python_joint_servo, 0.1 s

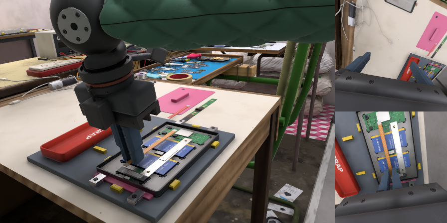R joints 88 22 -93 129 76 -92 112, 528 73 40, 19 -2 -98, -11 -99 0, 8. L joints 107 59 -94 99 100 -99 40, 778 399 235, 0 0 -100, 0 -100 0, 110. Torso joints 466. Camera 239 -161 253, 80 46 -37, 48 -88 -6
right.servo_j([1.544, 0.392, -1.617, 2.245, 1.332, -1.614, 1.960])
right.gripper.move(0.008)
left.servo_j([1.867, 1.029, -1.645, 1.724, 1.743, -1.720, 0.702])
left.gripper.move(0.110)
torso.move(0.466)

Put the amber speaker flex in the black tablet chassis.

right.servo_j([1.542, 0.392, -1.619, 2.246, 1.329, -1.613, 1.961])
right.gripper.move(0.000)
